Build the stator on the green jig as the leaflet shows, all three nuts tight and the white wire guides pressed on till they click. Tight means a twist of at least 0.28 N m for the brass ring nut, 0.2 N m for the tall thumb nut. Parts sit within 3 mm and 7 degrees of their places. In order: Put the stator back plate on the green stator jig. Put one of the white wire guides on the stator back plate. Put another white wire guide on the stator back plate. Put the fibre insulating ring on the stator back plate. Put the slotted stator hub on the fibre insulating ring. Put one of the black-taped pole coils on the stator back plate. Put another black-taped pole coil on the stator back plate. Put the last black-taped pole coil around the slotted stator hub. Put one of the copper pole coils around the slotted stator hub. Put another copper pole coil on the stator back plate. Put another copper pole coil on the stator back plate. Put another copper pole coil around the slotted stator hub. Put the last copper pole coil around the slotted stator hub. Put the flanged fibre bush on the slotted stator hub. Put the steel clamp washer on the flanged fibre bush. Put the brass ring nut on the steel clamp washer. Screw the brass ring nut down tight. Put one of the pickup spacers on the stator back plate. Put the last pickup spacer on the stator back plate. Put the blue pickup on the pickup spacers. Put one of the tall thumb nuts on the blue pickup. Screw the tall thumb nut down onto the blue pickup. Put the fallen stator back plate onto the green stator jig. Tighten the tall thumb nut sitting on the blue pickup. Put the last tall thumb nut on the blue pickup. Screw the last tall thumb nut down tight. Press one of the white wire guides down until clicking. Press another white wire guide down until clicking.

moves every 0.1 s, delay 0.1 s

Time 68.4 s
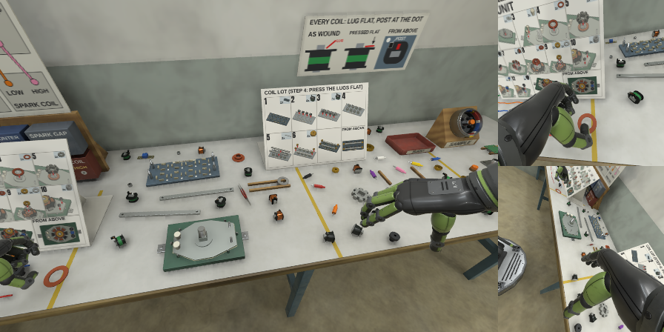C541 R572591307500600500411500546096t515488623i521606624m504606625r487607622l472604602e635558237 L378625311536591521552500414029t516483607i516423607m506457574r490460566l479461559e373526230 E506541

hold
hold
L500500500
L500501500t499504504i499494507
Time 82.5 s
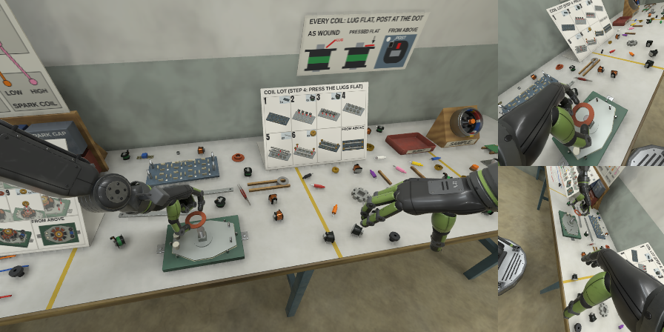C541 R571591307500600500411500546096t515488623i521606624m504606625r487607622l472604602e634558237 L469616333535593486463500407029t515483610i516423611m506455565r490457557l478459552e404512292 E506541

L500516499
L499515499
L499508499
hold
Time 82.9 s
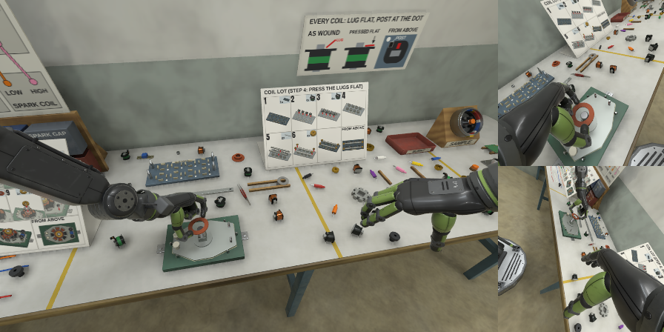C541 R571591307500600500411500546096t515488623i521606624m504606625r487607622l472604602e634558237 L469623333536592486463500407029t515483610i516423611m506455565r490457557l478459552e404517296 E506541

hold
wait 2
L502501499503500504500
L504502499505500507500e520492509
L503503499504500505500e509499505
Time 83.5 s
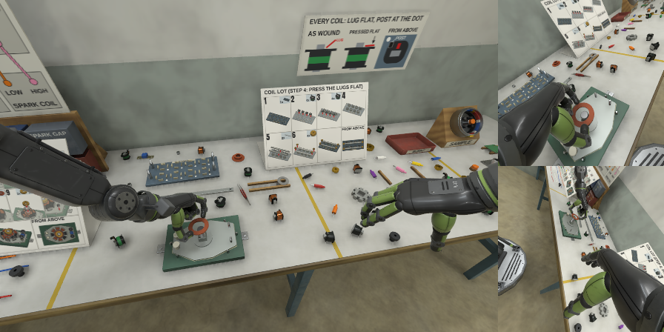C541 R572591307500600500411500546096t515488623i521606624m504606625r487607622l472604602e635558237 L469623334534593488463501407029t515483610i516423611m506455565r490457557l478459552e407516298 E506541

L500504499i500501499
L498505499
L498507499
L499513499
